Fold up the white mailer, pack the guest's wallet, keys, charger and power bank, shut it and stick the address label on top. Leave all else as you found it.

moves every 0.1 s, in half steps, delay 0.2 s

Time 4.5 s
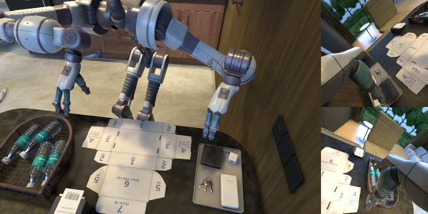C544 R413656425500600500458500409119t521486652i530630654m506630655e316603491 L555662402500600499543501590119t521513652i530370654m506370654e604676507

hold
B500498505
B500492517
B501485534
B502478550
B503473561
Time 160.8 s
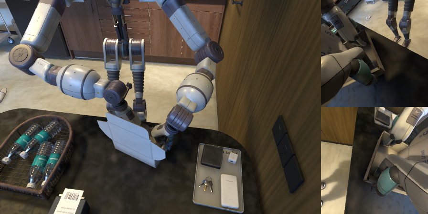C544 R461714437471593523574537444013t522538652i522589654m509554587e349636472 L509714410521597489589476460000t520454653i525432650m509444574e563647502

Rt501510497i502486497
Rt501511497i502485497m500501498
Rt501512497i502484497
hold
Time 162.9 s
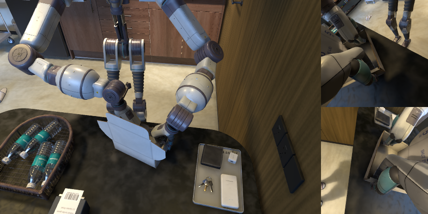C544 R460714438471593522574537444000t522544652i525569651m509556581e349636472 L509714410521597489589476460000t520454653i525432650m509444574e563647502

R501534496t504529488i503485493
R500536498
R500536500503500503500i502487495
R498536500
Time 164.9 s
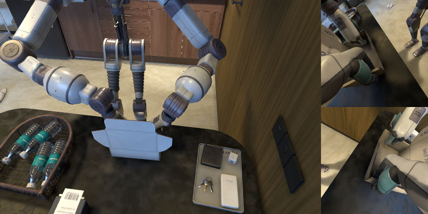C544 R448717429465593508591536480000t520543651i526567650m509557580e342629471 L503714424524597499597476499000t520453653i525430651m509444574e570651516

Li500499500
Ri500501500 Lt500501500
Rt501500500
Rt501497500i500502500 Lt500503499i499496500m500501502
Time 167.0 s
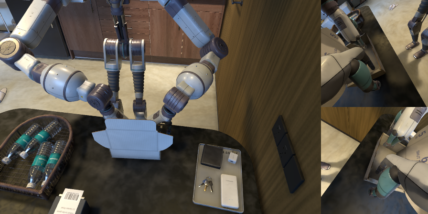C544 R447705429463593508591537481039t521524653i519612654m508554592e338622468 L503702424524597501597476500029t521476653i522408654m508446601e573646515

R437454512490526484500t500503500i501490500 L531474481498466500500t500510500i499490500m500501497
R433470513488530482500t500502500i500491500 L537494481496464499500t500508500i500492500m500501497
R432480515488530482500t500502500i501490500 L542506486496464499500m500499495
R432480515487530480500t500503500i501489500e408498574 L544506488496462499500
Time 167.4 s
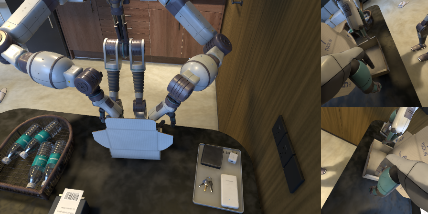C544 R437692430473596507589527465025t521531653i521599655m508554592e320620478 L508692421523597503595477520042t521485653i521399655m508447597e577643517

R432480515487530480500t500503500i501489500e411494580 L545508490496462499500m500499498
R432480515488530482500t501500500 L543510490494462499500
R432480515488530482500t501509498i501493499m500500499 L542506488494462499500
R432482515488532482500t500501500i500499500m500500501 L542508488496464499500
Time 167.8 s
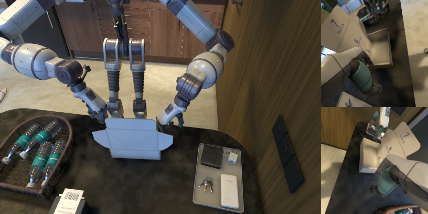C544 R424687433488599502582511443016t521534654i522586655m508554592e302619494 L517693418522597507586478546047t521488653i521396654m508446593e581642524

R432484517488530482500i500498500m500500501 L542508484494464499500
R432482517488530482500t500505499i501494499m500500499 L541508482494462499500
R432482517486530483500t502519494i503481495m500500496 L539506481496462499500
R438482514486528483500t500498500i500500501m500500501 L536506478495462497500
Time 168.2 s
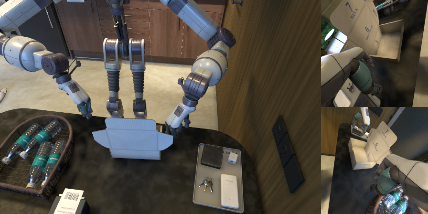C544 R410682436501600494567495426012t521536653i523583654m508554593e288618513 L526694415519598508570480569047t521488653i521396654m508446593e583642529

R461492509491518490500t499492502i499505502m500500502 L533506474493464497500
R486500503 L530506471494464499500
L531504466496462499500
L531506464496462499500
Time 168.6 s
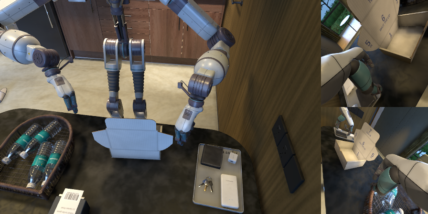C544 R399679438509599485553483417009t521537653i523579655m508554593e281617526 L534695410516598510545483588047t521488653i521396654m508446593e582644530

L527504465495464497500
L525502466493464497500
L527500463493462497500
L527502465496462499500
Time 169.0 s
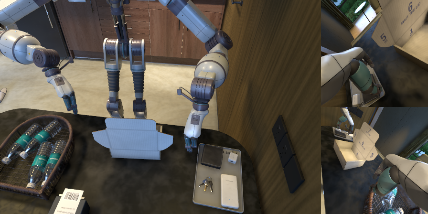C544 R400679438509599486553483417011t521536653i523580655m508554593e281617525 L540696403514598511519486597047t521488653i521396654m508446593e578648528

L527502463496462499500
L527504463495464497500
L527502463493464497500
L527502463493462497500
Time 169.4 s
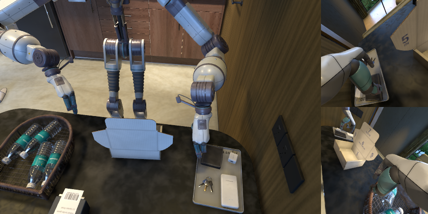C544 R400679438509599486553483417011t521536653i523580655m508554593e281617525 L546696396510599512495489599047t521488653i521396654m508446593e573652524

L527502465496462499500
L527502463496462499500
L527502463495462497500
L527502463495464497500
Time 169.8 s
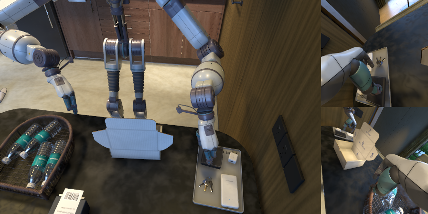C544 R400679438509599486553483417011t521536653i523580655m508554593e281617525 L552696388507599511464492593047t521488653i521396654m508446593e566655518

L527502463495464497500
L527502463495462497500
L527504465495462497500
L527502463495462497500
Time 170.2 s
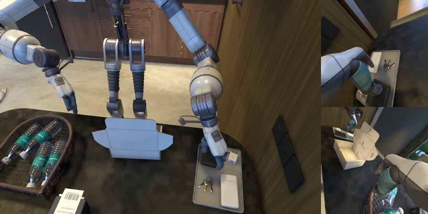C544 R400679438509599486553483417011t521536653i523580655m508554593e281617525 L558697381505599509443495582047t521488653i521396654m508446593e559657510

L527500463493462497500
L525500464494464499500
L527502465496464499500
L527502463495462497500
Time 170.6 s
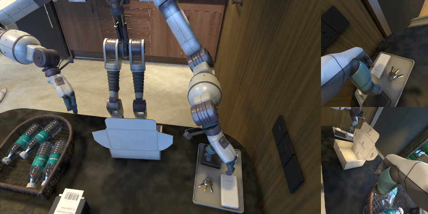C544 R400679438509599486553483417011t521536653i523580655m508554593e281617525 L564697373503600506422498563047t521488653i521396654m508446593e551657500

L527502463495462497500
L527504463495462497500
L525510464496462499500
L523520466496464499500
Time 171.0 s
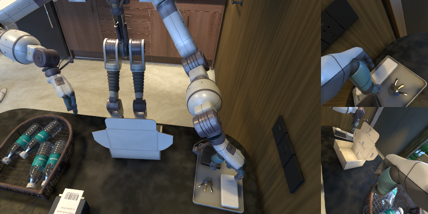C544 R400679438509599486553483417011t521536653i523580655m508554593e281617525 L570698366501600504408500539047t521488653i521396654m508446593e543653489

L517546476498474498500
L511566485498484498500
L505550495
L500516498
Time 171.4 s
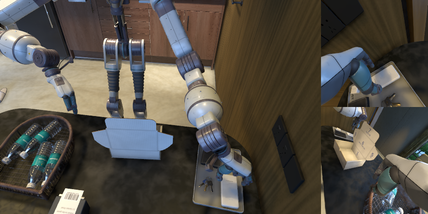C544 R400679438509599486553483417011t521536653i523580655m508554593e281617525 L574705360501600502402500517047t521488653i521396654m508446593e535648479

hold
hold
hold
L500502498
